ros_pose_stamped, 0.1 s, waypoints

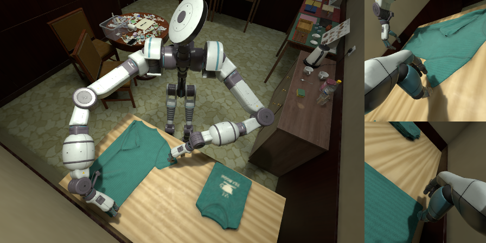R 875 -394 891, 12 -7 -99, 48 88 -1, 61, tips 22 18 153, 30 100 155, 6 98 155. L 546 -8 890, 0 1 -100, -35 94 0, 49, tips 21 -25 153, 30 -93 155, 6 -94 154. Base. Camera 1006 -14 2012, -56 2 -83, -3 100 5
right_pose: {position: {x: 0.8746, y: -0.3945, z: 0.8914}, orientation: {x: 0.248, y: 0.966, z: -0.022, w: 0.066}}
right_gripper: {position: 0.0612}
right_thumb: {thumb_x: 0.0215, thumb_y: 0.0175, thumb_z: 0.1530}
right_index: {index_x: 0.0302, index_y: 0.0997, index_z: 0.1550}
right_middle: {middle_x: 0.0060, middle_y: 0.0984, middle_z: 0.1545}
left_pose: {position: {x: 0.5455, y: -0.0081, z: 0.8896}, orientation: {x: -0.177, y: 0.984, z: 0.002, w: 0.002}}
left_gripper: {position: 0.0485}
left_thumb: {thumb_x: 0.0214, thumb_y: -0.0246, thumb_z: 0.1532}
left_index: {index_x: 0.0301, index_y: -0.0930, index_z: 0.1548}
left_middle: {middle_x: 0.0056, middle_y: -0.0941, middle_z: 0.1544}
base: {forward: 0.0000, left: 0.0000, turn_left: 0.000}

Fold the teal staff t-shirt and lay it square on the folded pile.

right_pose: {position: {x: 0.8764, y: -0.3956, z: 0.8784}, orientation: {x: 0.244, y: 0.967, z: -0.022, w: 0.073}}
right_gripper: {position: 0.0550}
right_thumb: {thumb_x: 0.0215, thumb_y: 0.0199, thumb_z: 0.1530}
right_index: {index_x: 0.0297, index_y: 0.0968, index_z: 0.1550}
right_middle: {middle_x: 0.0060, middle_y: 0.0978, middle_z: 0.1545}
left_pose: {position: {x: 0.5419, y: -0.0156, z: 0.8764}, orientation: {x: -0.172, y: 0.985, z: 0.000, w: 0.004}}
left_gripper: {position: 0.0475}
left_thumb: {thumb_x: 0.0214, thumb_y: -0.0242, thumb_z: 0.1535}
left_index: {index_x: 0.0301, index_y: -0.0923, index_z: 0.1548}
left_middle: {middle_x: 0.0056, middle_y: -0.0936, middle_z: 0.1543}
base: {forward: 0.0001, left: 0.0000, turn_left: 0.000}
